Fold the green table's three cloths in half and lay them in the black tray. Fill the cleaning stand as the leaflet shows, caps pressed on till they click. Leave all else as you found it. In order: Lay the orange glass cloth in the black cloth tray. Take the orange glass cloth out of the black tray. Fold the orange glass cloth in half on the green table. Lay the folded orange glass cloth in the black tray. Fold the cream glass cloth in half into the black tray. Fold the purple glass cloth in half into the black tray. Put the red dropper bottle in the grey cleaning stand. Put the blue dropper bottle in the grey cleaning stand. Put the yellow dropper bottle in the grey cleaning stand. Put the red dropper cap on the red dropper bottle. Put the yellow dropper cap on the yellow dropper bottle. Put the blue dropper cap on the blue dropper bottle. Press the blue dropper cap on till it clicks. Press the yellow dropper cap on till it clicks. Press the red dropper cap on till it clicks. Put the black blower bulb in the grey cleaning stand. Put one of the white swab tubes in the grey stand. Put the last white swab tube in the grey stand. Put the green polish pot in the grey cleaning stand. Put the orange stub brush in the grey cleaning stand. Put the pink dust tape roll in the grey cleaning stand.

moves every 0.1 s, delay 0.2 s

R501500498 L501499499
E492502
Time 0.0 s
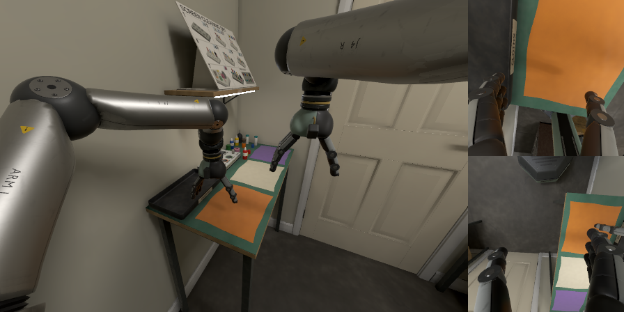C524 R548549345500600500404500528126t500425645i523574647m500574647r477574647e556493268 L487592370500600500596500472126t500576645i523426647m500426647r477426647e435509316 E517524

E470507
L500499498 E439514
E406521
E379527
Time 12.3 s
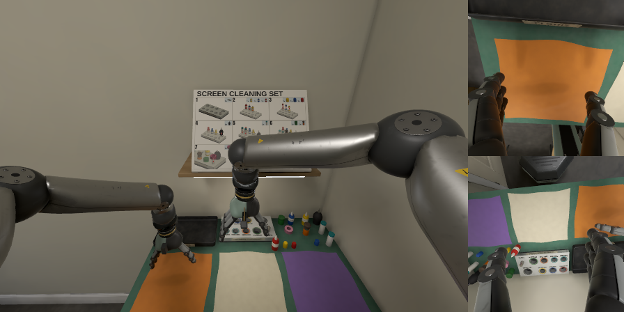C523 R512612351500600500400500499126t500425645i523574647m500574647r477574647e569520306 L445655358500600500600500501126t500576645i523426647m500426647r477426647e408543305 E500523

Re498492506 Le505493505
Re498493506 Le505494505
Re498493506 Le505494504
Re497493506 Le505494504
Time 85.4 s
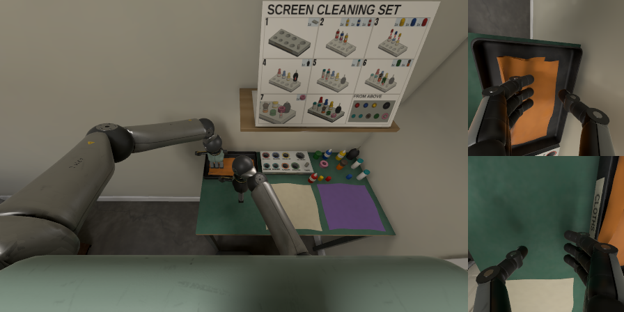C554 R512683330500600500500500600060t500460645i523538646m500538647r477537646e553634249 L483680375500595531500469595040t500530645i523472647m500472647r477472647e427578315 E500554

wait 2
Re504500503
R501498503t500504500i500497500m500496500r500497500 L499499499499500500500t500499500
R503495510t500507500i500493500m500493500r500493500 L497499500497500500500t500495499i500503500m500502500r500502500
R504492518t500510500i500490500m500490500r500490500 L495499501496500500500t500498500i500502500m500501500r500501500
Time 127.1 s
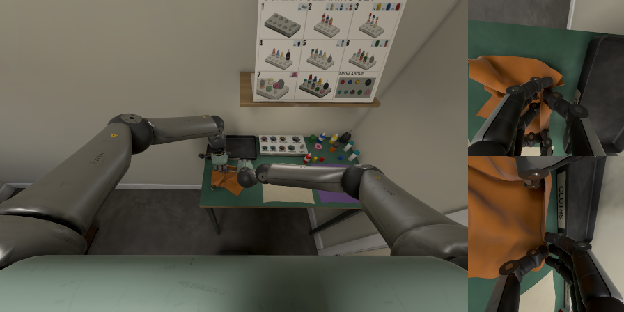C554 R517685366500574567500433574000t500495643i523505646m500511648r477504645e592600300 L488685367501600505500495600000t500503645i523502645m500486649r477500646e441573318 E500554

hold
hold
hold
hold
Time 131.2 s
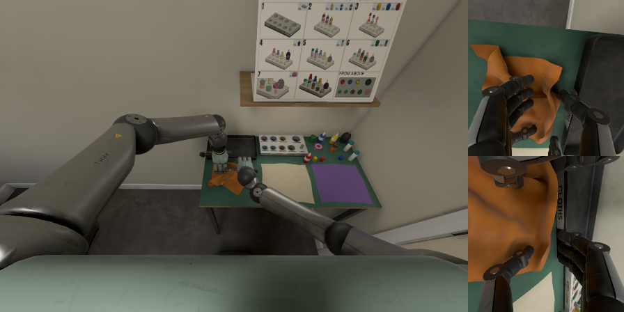C554 R517685367500574567501433574039t500471645i523528646m500528647r477528646e582627268 L488685368500600505500495600040t500530645i523472647m500472647r477472647e443574318 E500554

R501492505499500500500 L499492504
R501485503497500500500 L498485502
R501481499495500500500 L495482499
R502482494493500500500 L493484495
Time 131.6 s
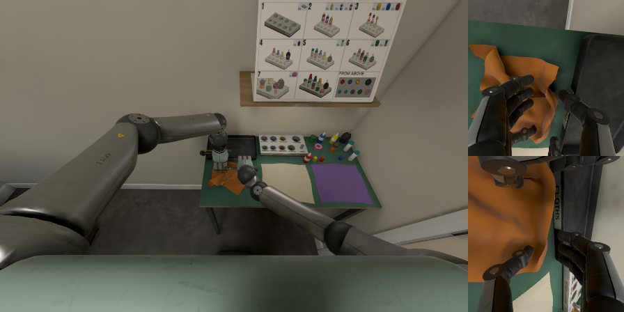C554 R517684368500575567500433575040t500470645i523528646m500528646r477528646e582627269 L487684370500600505500495600040t500530645i523472647m500472647r477472647e445573319 E500554

R504483490492500500500 L490486491e485488502
R505485486491500500500 L489488487
R505490484490500500500 L488490485
R505494485489500500500 L488494483
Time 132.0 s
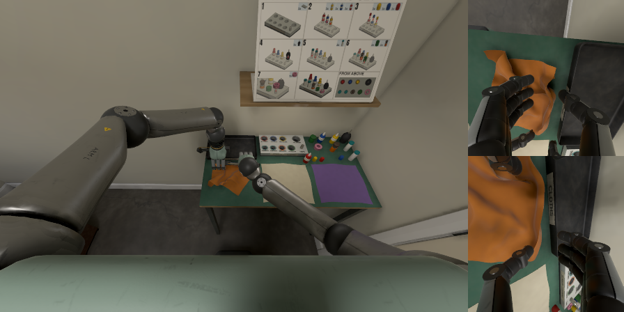C554 R519677367500581559500441581040t500470645i523528646m500528646r477528646e581628267 L485677368499600506500494600040t500530645i523472647m500472647r477472647e439568320 E500554

R504496486488500500500 L490496483499500500500
R504497486486500500500 L492498483497500500500
R503498487485500500500 L495499484497500500500
R503499488486500500500 L497499484497500500500
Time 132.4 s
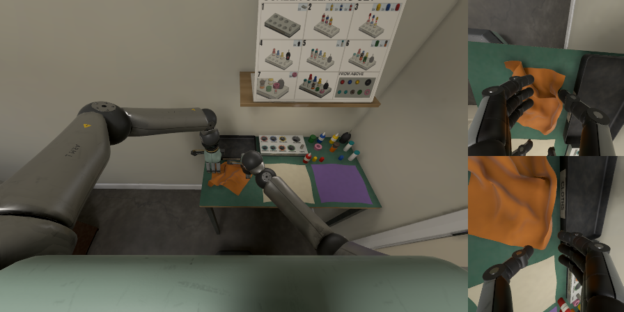C554 R521674360500589545500455589040t500470645i523528646m500528646r477528646e574632261 L480674362499600505500495600040t500530645i523472647m500472647r477472647e429565319 E500554

R502500490488500499500 L498499485
R502499493492500499500 L498499489498500500500
R501498496495500500500 L499500493
hold
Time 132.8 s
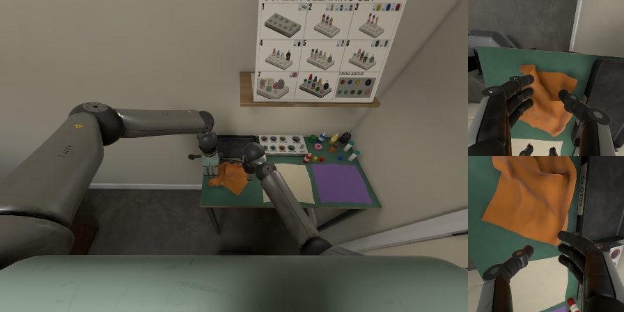C554 R522674354500597525500475597040t500470645i523528646m500528646r477528646e563633259 L478674355500600501500499600040t500530645i523472647m500472647r477472647e426565318 E500554

L501499498
R500499499
hold
hold
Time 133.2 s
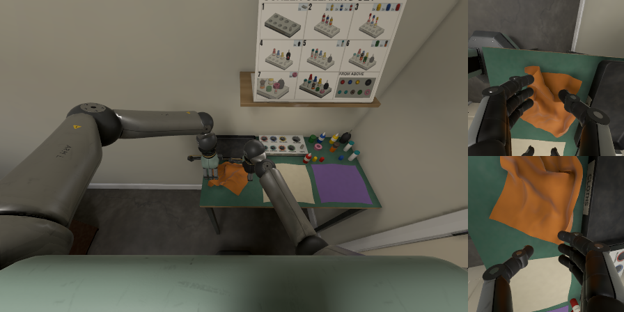C554 R522674353500598521500479598040t500470645i523528646m500528646r477528646e561632260 L478674354500600500500500600040t500530645i523472647m500472647r477472647e425566318 E500554

hold
R502499499
L501499499
hold
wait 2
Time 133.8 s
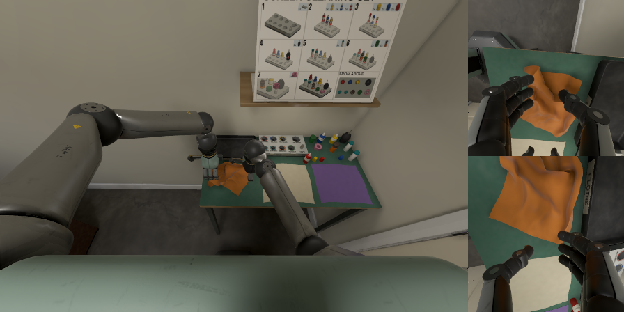C554 R523674353500598521500479598040t500470645i523528646m500528646r477528646e561632260 L478674354500600500500500600040t500530645i523472647m500472647r477472647e425566318 E500554

R494500495499500500500t500504500i500497500m500497500r500497500 L501500505t500497500i500504500m500504500r500504500
R488500491497500500500t500505500i500495500m500493500r500493500 L503502512t500494500i500505500m500505500r500505500
R484502487495500500500t500505500m500495500r500494500 L504504517t500490500i500505500m500505500r500505500
R482504485494501500500t500505500i500495500m500495500r500495500 L504506519t500496500i500505500m500505500r500505500
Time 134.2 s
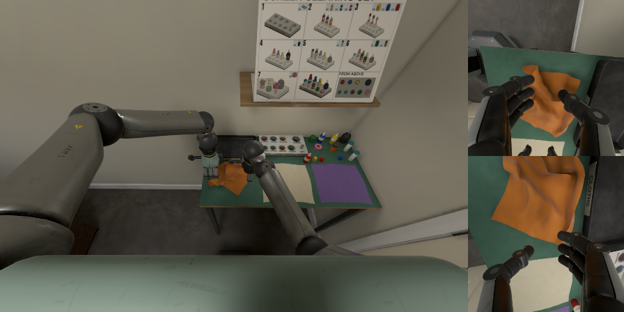C554 R521674352500598520500480598037t500472645i523526646m500527646r477527646e561632260 L479674356500600500500500600037t500529645i523474647m500473647r477474647e426566318 E500554

R482506485493501500500t500505500i500495500m500495500r500495500 L504507518t500496500i500505500m500505500r500505500
R484508487493500500500t500505500 L504508515t500499500i500501500m500501500r500501500
R486510488494500500500t500504499i500499500m500498500r500498500 L503509511t500493498i500503499m500503499r500503499
R489511490494500500500t500510497i500495499m500495499r500495499 L502510507t500499500i500501500m500502500r500501500
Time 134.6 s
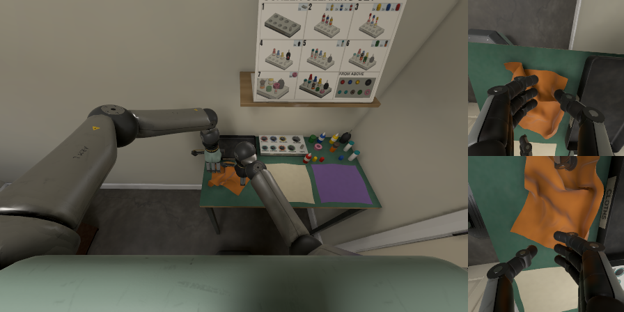C554 R513676346500599510501490599025t500477645i523521646m500520647r477520646e556632260 L480678364500600500500500600025t500522645i523480647m500479647r477480647e434568319 E500554

R492512493495500500500t500501500i500499500m500499500r500499500 L502512503t500498500m500502500
R495513496496500500500t500505498i500497499m500497499r500497499 L500513501t500493498i500505499m500505499r500505499
R496516496t500497502i500501501m500501501r500501501 L500515500t500501501i500500501m500501500r500499500
R498519496t500497501 L500517499t500495499i500503499m500503499r500503499
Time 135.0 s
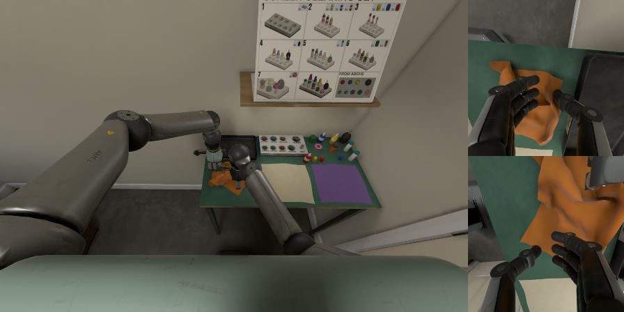C554 R509682343500600502500498600016t500483644i523518646m500517646r477517646e552631261 L481683367500600499500501600021t500520644i523481646m500481647r477481646e440571319 E500554

R500517497 L501514498t500503502i500499501m500499501r500499501
R500511499 L501509498t500502501
R500505499 L500505498t500503501
Lt500503501m500499500
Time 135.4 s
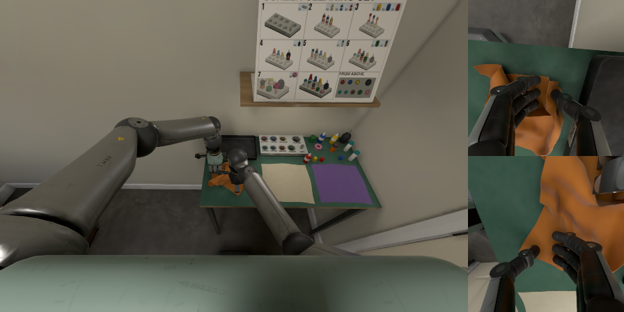C554 R508690342500600500500500600019t500481645i523519647m500518647r477518647e551631261 L481690367500600500500500600016t500517644i523482646m500483646r477482646e443576318 E500554

R500502499m500501500 L500502498500501500500t500503501
Lt500504501i500499500
hold
R502502497499498500500m500501500r500501500 L499502499t500504501
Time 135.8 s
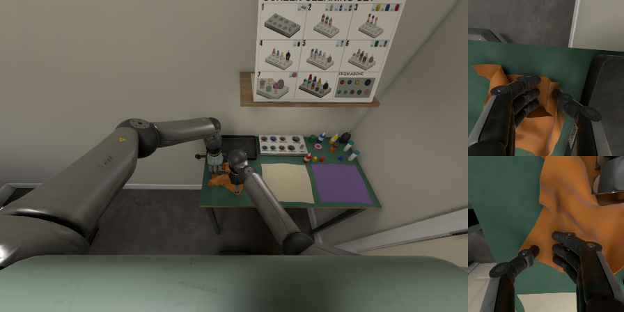C554 R508690342500600501501499600020t500480645i523518647m500518647r477518647e551631262 L481690367500600500501500600018t500518644i523483647m500482646r477482647e444577318 E500554

R505502495499496500500 Lt500504501
R508502493499494500500i500499499r500501499 L498502499t500505502
R511502492499492500500i500498499 L497502498
R512501492500491500500i500497499 L496502498r500499500
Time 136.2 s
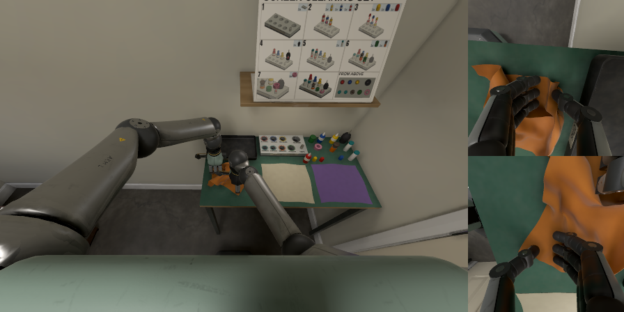C554 R509690342500600501496499600020t500480645i523520647m500518647r477518647e551631261 L481690367500600500501500600018t500518644i523482646m500482646r477482647e444577318 E500554

R511501492500492499500m500499500 L495502499t500505502
R511501492499492499500t500502500i500499500 L494502499t500506502
R511501492499492500500t500505499i500499500m500497499r500498500 L494502498i500499500
R510501492500491500500t500506499i500498500m500496499r500497500 L494502498
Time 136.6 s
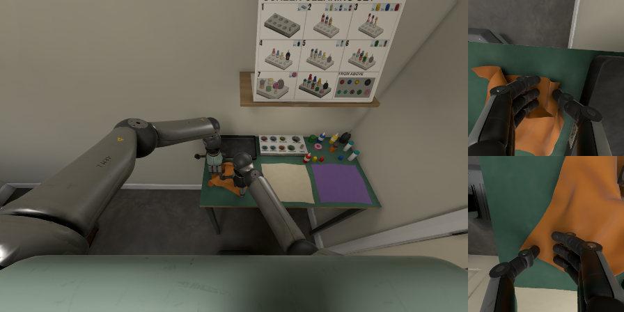C554 R513690339500600501484499599021t500481644i523518646m500519647r477519646e553633257 L480690368500600500501500600019t500519645i523482646m500482646r477482647e443576318 E500554

R510501492500491499500
R511500493499492499500t500502500 L495502498
R511500493499492500500m500497500 L495502498
R510500493500492500500t500499500 L494502498
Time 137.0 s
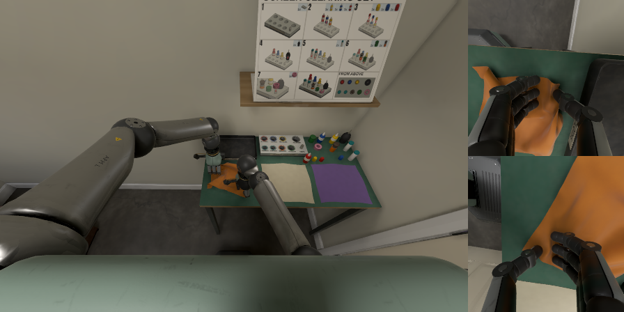C554 R517690336500600501471499596013t500486644i523517646m500517646r477516646e555634254 L479690367500600501501499600020t500520645i523482646m500482646r477481647e442576318 E500554

R509500492500492500500 L494502498r500501500
R509500493500492500500t500498500 Lt500503501i500501500
R508500494499493500500t500498501 L495502498
R506500495499495499500 Lt500502501
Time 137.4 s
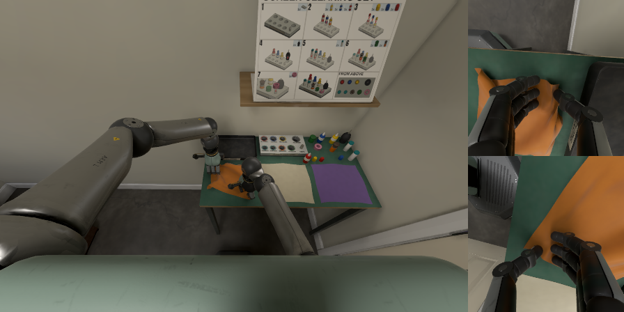C554 R521690333499600501460499592012t500486644i523517646m500515646r477516646e556635250 L478690367500600501501499600021t500521645i523481646m500482646r477482647e440576318 E500554

R503500497500497499500
R502500498500498500500 Lt500501501
L496502498
Lt500501501
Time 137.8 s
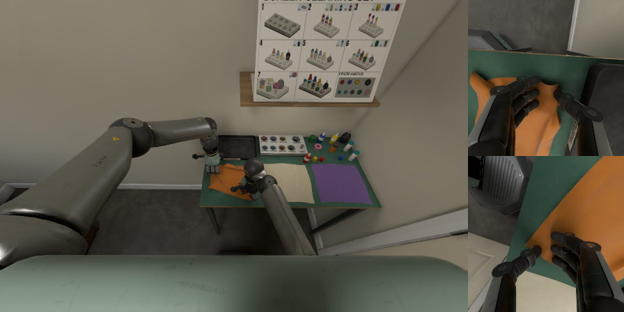C554 R523690332500600500454500589013t500484644i523517646m500515646r477516646e557635248 L478690367500600501501499600022t500521645i523482646m500482646r477482647e440576318 E500554

Rm500500501 L497502498t500501501
Lt500500501
Rt500499500
hold
R500499499m500500499 L497501497
R500493499500502500500 L497496497
R500484500500504500500t500497501i500501501m500502500r500502501 L498490498t500500499
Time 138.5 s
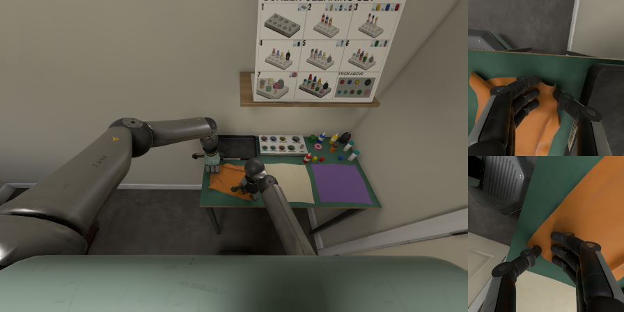C554 R523690332500600500453500588014t500484644i523516646m500515647r477516646e557635247 L478690368500600501501499600021t500520646i523482646m500482646r477482647e440576318 E500554

R500478501500506500500i500502500m500503500 L500483499t500499499
R500478502500507500500 L501480498
R500481507500511500500t500498500i500501500r500501500 L501481497
R501486512500514500500 L501485495
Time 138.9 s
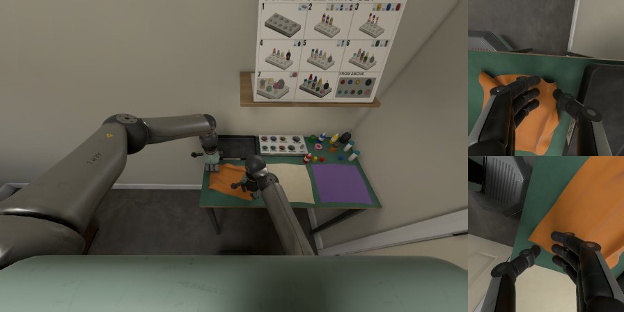C554 R524683332500600500459500591018t500482645i523517647m500517646r477517647e556635247 L477685367500600500501500600021t500520645i523482646m500482646r477482647e438573318 E500554

R502490519500515499500 L501488491
R503492525500515499500 L501489484
R503493530500514500500 L501491478
R503494534501514500500 L501492476
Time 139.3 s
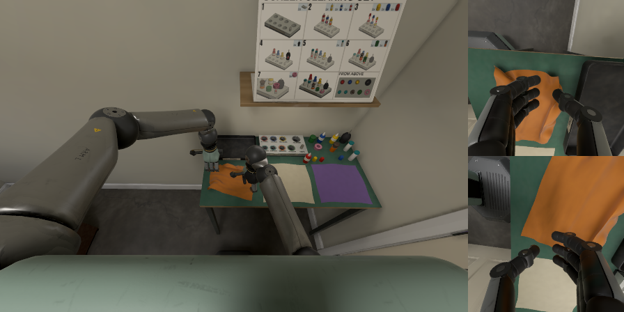C554 R524678339500600500479500598020t500480645i523518647m500518646r477518647e554634253 L478679364500600500501500600020t500520645i523482646m500482646r477482647e434569319 E500554

R503496529501512500500 L501495479e489496498
R502498520501508500500 L501498484e496497500
R501499510501504500500 L500499490
R501499502
